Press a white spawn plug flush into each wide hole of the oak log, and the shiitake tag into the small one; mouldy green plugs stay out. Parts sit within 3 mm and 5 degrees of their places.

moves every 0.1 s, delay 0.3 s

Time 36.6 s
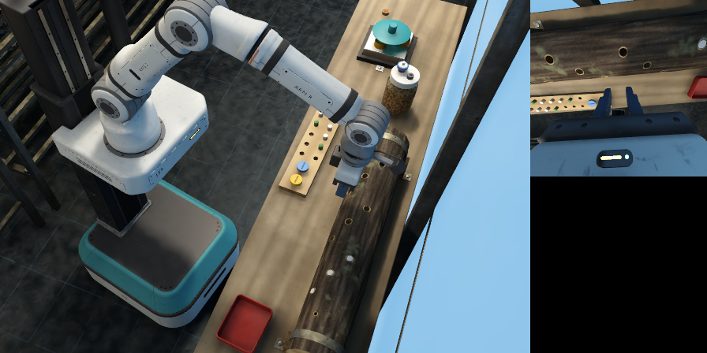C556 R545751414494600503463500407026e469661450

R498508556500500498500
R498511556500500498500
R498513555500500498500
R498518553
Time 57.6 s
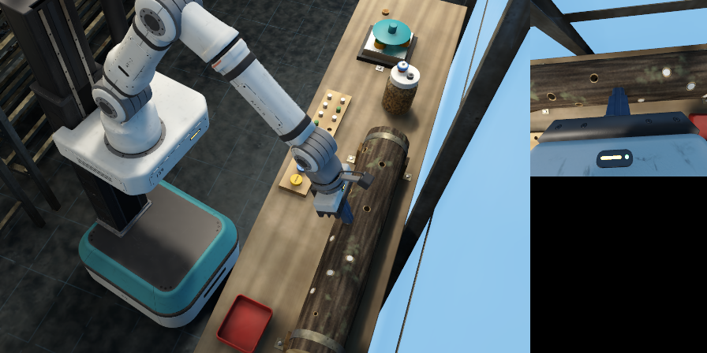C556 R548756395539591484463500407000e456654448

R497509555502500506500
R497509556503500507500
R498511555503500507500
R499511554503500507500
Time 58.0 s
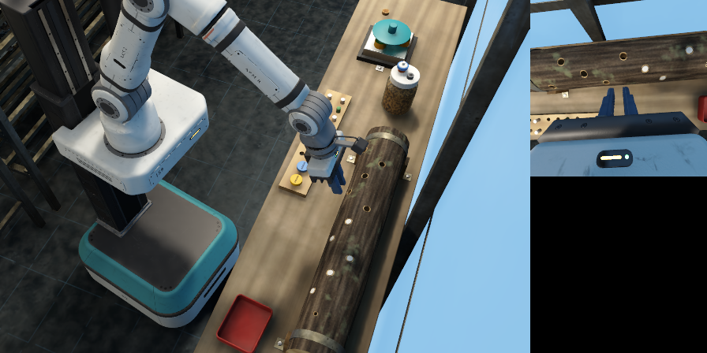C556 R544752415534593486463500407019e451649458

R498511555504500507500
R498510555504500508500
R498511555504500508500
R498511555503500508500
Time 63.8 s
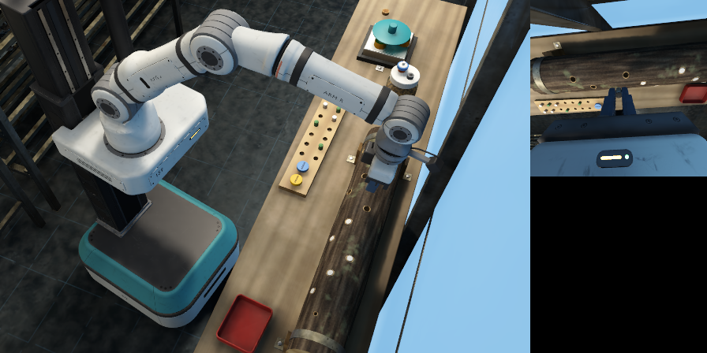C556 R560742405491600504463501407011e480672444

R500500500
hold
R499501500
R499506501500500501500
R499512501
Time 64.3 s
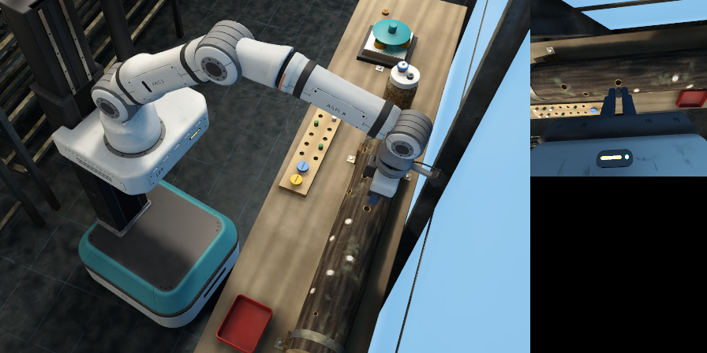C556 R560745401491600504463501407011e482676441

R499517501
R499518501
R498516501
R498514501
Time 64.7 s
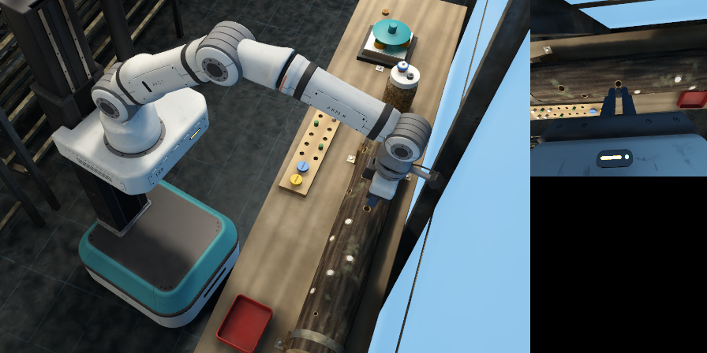C556 R560748402490599504463500407011e483676441

R499512501
R499510501
R499509500
R499510500
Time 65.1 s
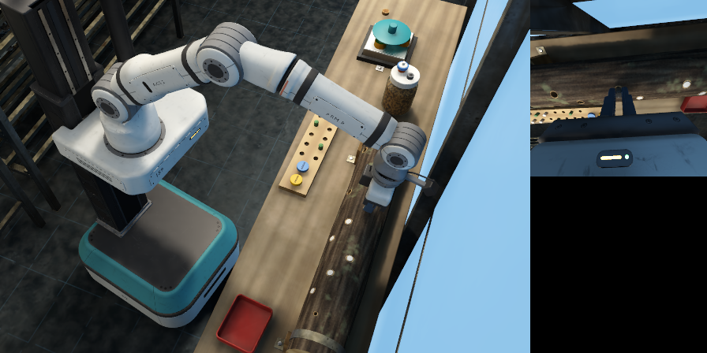C556 R559755402490599504463500407011e483677440

hold
hold
R499505500
hold
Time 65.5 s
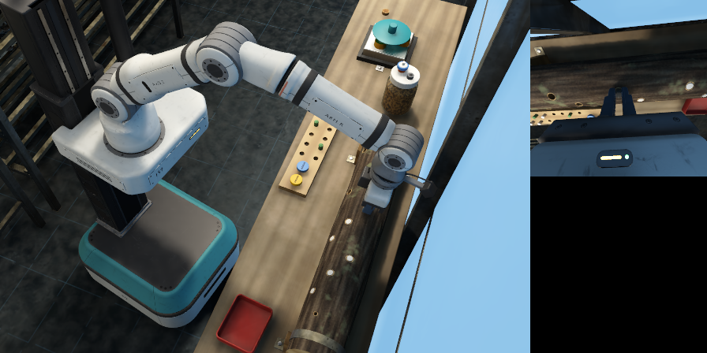C556 R559757402491600504463500407011e483677440

R499504500500500501510
R500502500500500501507
R500501500
R500498500
R500496501
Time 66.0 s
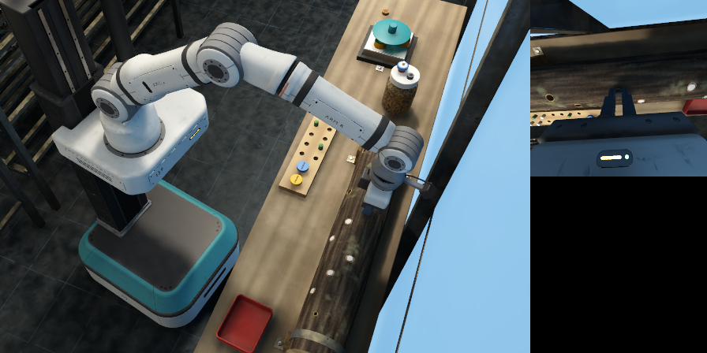C556 R559757402491599504463500407011e483677440

R500492500
R501489499
R501492500
R500497500
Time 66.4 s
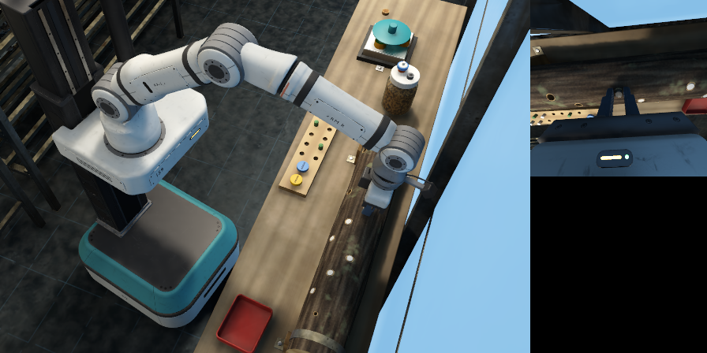C556 R559757402490599504463500407018e483677440

hold
R500499500500500500482
hold
hold
hold
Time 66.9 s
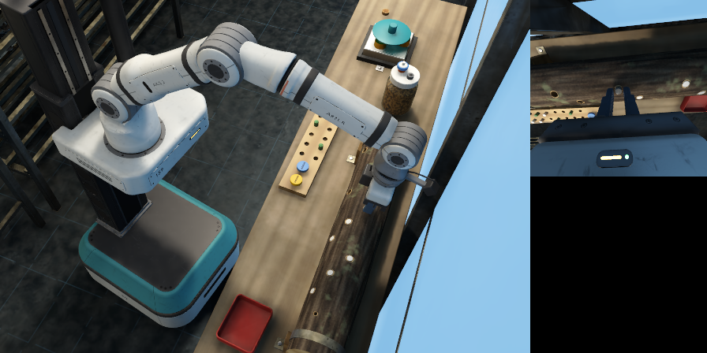C556 R560754402490599504463500407018e483677440

hold
hold
R500501500
R499506500
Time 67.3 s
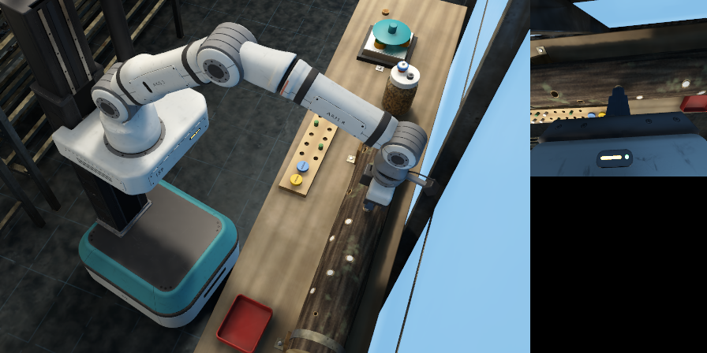C556 R560754402490599504463500407000e483677441

R498511500
R498513501
R498516501
R498519501
R498521501
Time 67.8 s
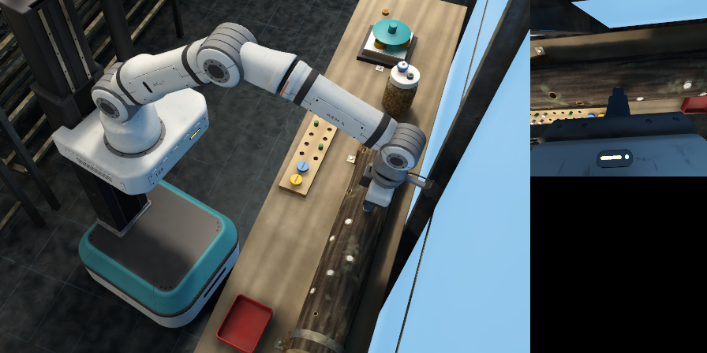C556 R560755402490599504463500407000e483677440

R498522501
R498524501
hold
hold
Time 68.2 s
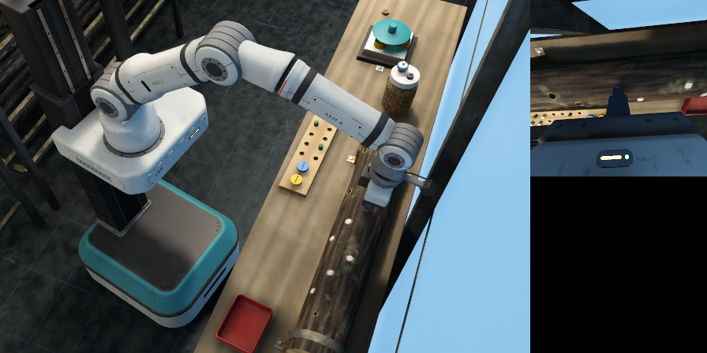C556 R559756402492600503463500407000e483677441

R497501511
R496486523
R495479540
R494478549500500499526
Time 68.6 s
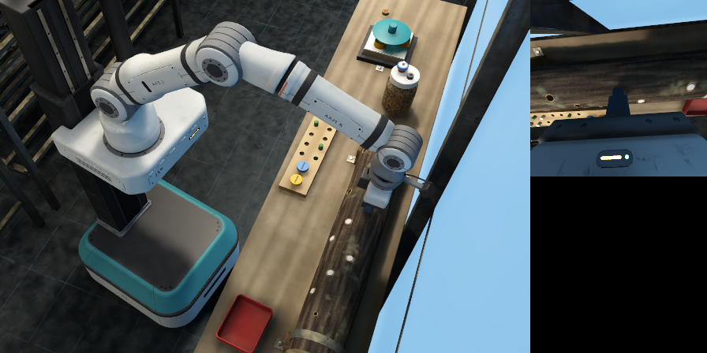C556 R559757402491600503463500407000e483677440

R494490554500500498500
R495498555
R494502556500500499500
R494505555499500498500
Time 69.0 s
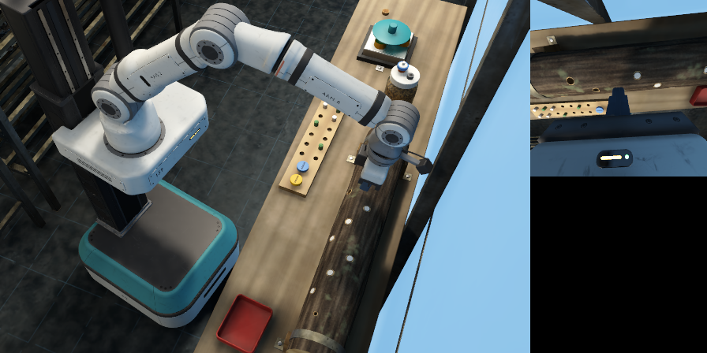C556 R558751416491599504463500407000e479670448

R494507555499500498500
R494507555500500498500
R494508555500500498500
R494510554500500498500
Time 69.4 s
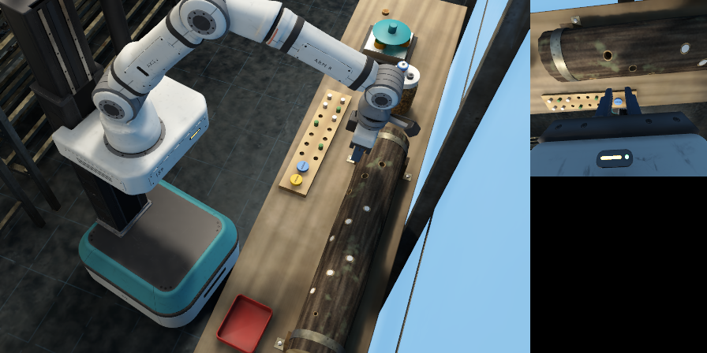C556 R556752438493600503463500407026e474662459

R495512554499500498500
R495515553499500498500
R495519552500500498500
R494522549500500498500
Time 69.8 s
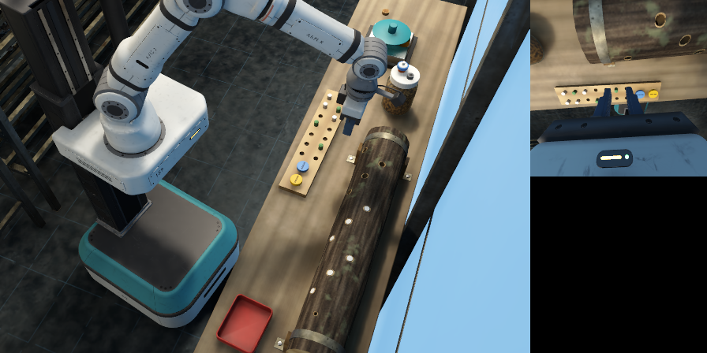C556 R553755461496600502463500407026e471658469

R495527541500500498500
R497531532
R498530520
R499526511
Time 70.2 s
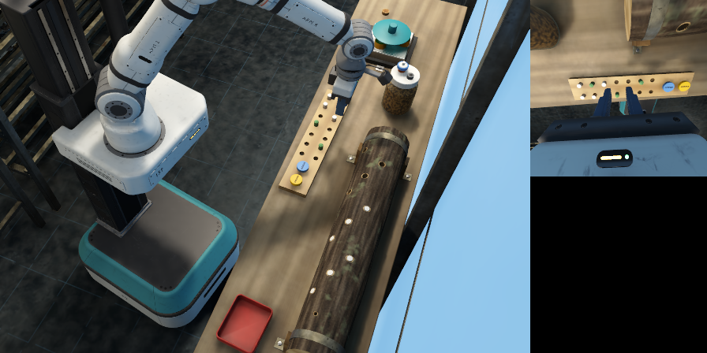C556 R551762482498600500463500407026e470658478

R500515504500500499500
hold
hold
hold
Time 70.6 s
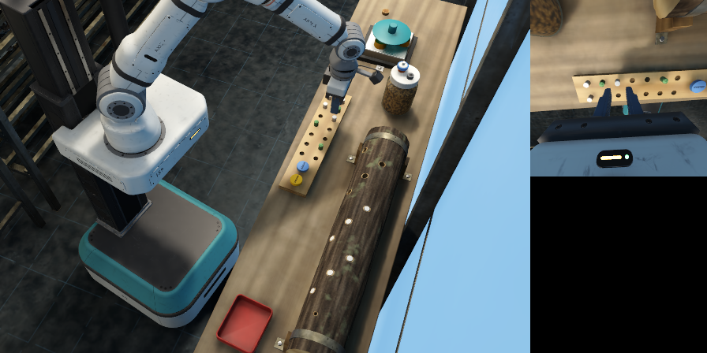C556 R550774492499600500463500407026e475661483

hold
hold
R500508500
R500516500
R500522500
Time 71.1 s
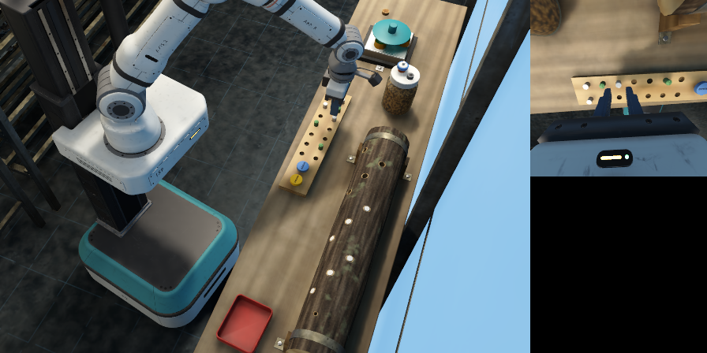C556 R550776492500600500463500407026e475661483

R501520500
R500515500
R500509500
R500504500
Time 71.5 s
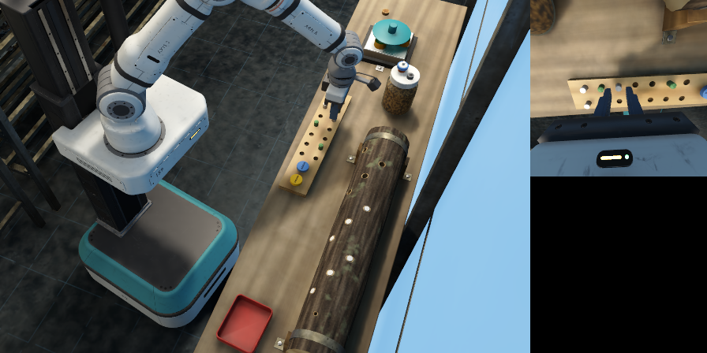C556 R550781492500600500463500407026e478663483

hold
hold
R500500500500500500474
hold
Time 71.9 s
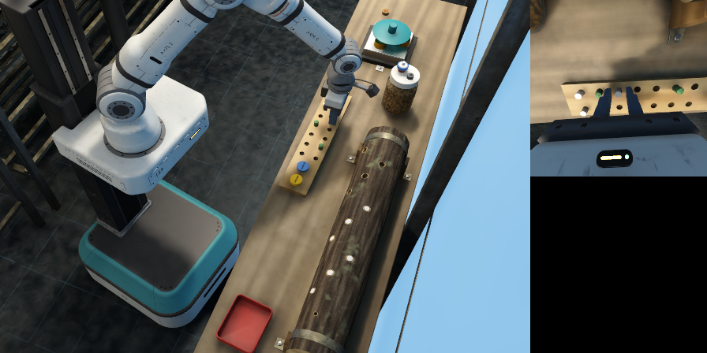C556 R550785492500600500463500407026e480665483

hold
hold
hold
hold
hold
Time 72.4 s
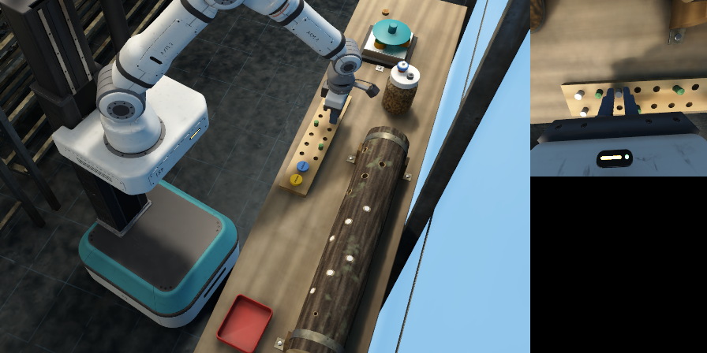C556 R550786492500600500463500407013e480665483

hold
R499486497500500499500
R499473493500500497500
R497463484501500491500
R495463475501499485500
R493467466500499482500
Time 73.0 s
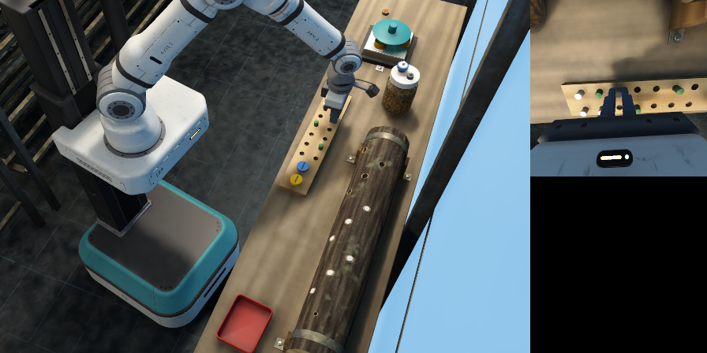C556 R550784492500600500463500407011e479664483

R492473461498499481500
R493480459497500481500
R493483459496500481500
R492486458495500482500
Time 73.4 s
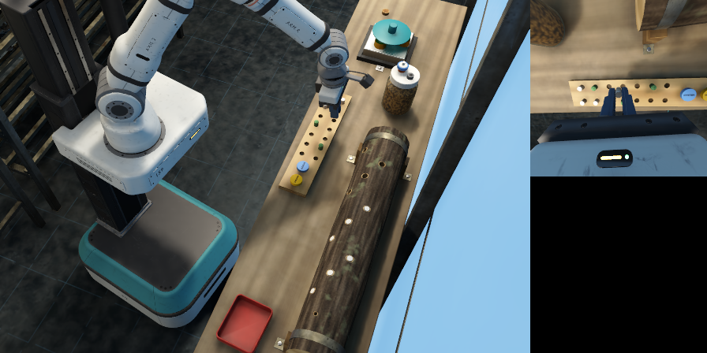C556 R549769482519598501465508407011e464654478

R491487458494500482500
R491489457493501482500
R491490457492501483500
R491491457492502485500
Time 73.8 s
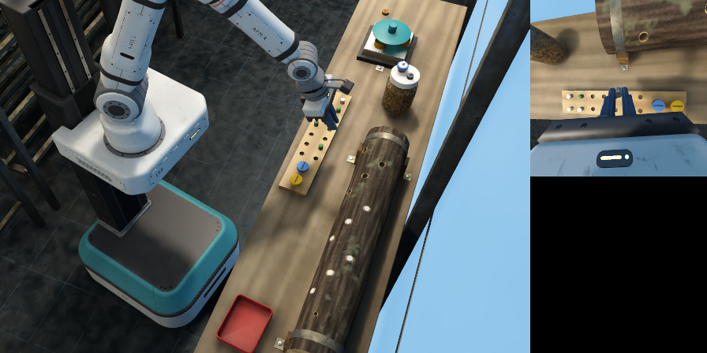C556 R546762466544590496468512406011e450647473

R492490456491502486500
R491490454491503486500
R492492454491504487500
R496495456492505490500
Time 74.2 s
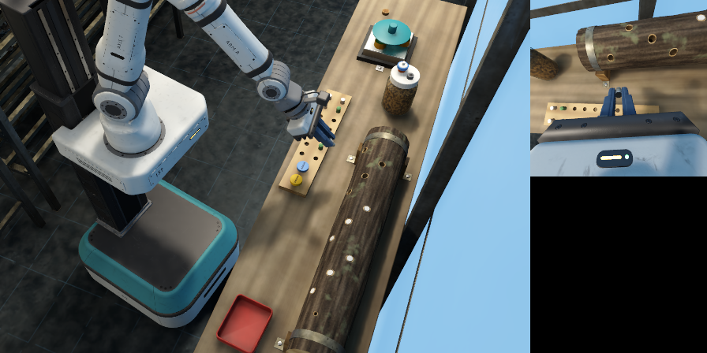C556 R542758449564576487469510405011e442644469

R500499461493505492500
R506503470494503495500
R509505480496502497500
R507504490
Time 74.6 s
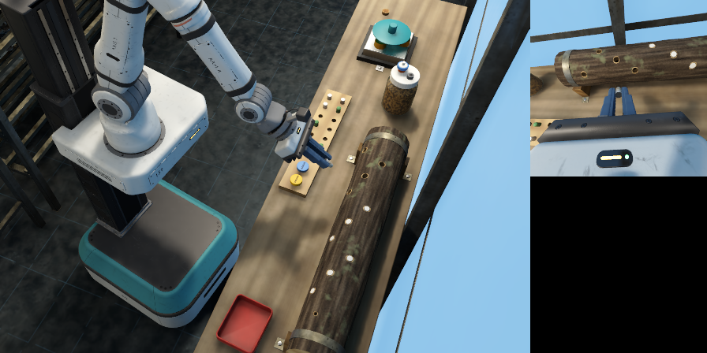C556 R539754430575561475466504406011e441644465

hold
hold
hold
R506503498500500499500
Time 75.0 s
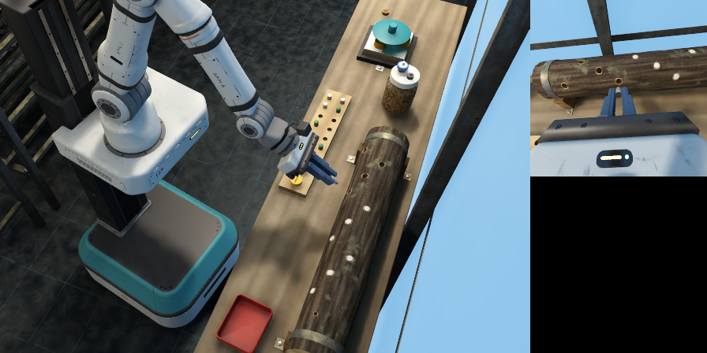C556 R541756421577556469463500407011e447646461

R512506496
R516509495
R515510495
R512508495
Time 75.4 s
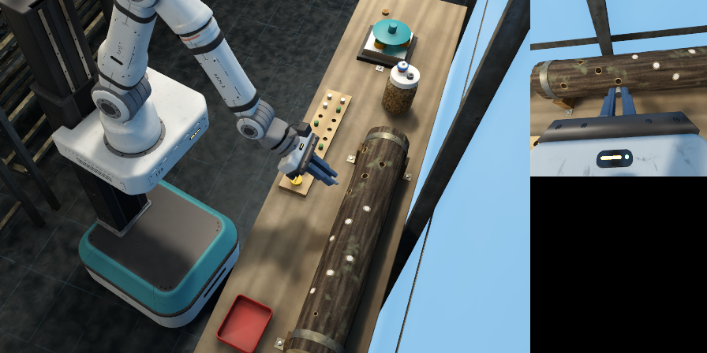C556 R542756421577556469463500407011e447647460

R511507496
R509506496
R508506497
R507505498
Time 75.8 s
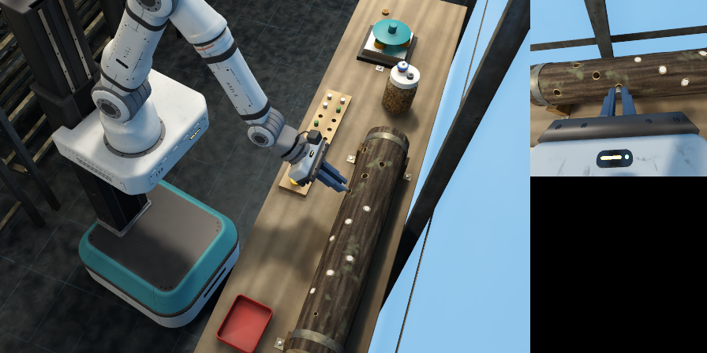C556 R548760419577555469463500407011e454650458

R508505498
hold
hold
R504502499
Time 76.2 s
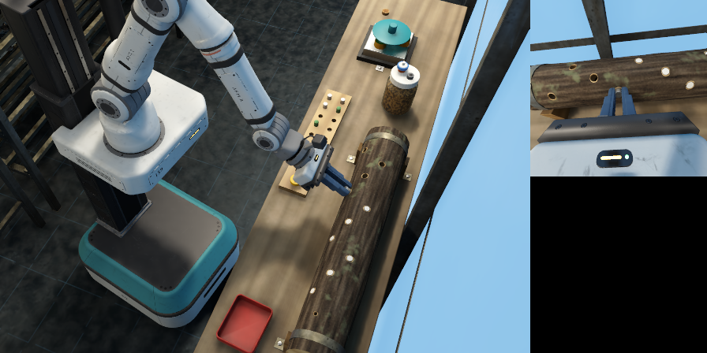C556 R550762418577555469463500407011e457652456

hold
R504502499500499499510
R503501500500499499507
R502500500
R500500498500500500500
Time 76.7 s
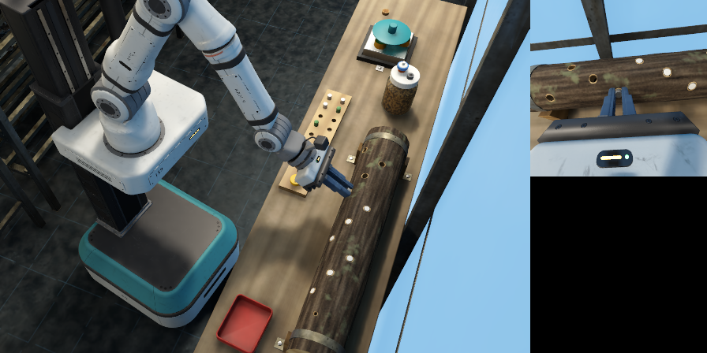C556 R551763417577555469463500407011e458652456

R498498500
R495496502
R492494503
R493495502
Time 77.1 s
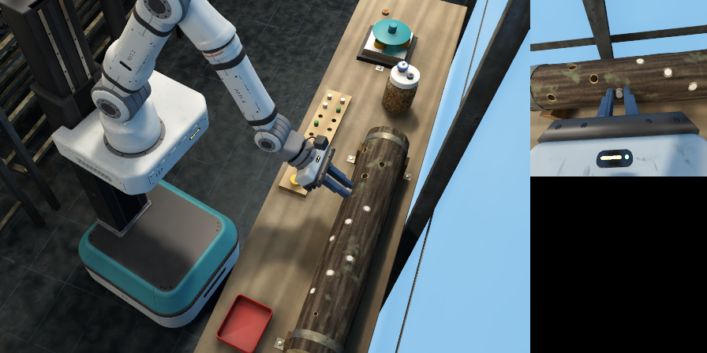C556 R551762417578555469463500407018e458652456

hold
hold
R500500500500500500482
hold
